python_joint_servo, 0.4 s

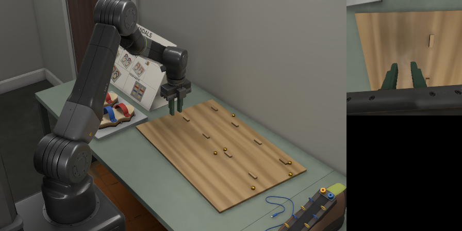R joints -27 54 70 1 56 -62, 614 212 102, 0 1 -100, 100 -3 0, 25. Torso joints 496. Base. Camera -298 -968 1071, 50 66 -55, 79 -61 -1
arm.servo_j([-0.471, 0.939, 1.226, 0.014, 0.970, -1.078])
arm.gripper.move(0.025)
torso.move(0.496)
base.move(0.000, 0.000, 0.000)

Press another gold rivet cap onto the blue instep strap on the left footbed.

arm.servo_j([-0.273, 0.950, 1.205, 0.005, 0.988, -1.250])
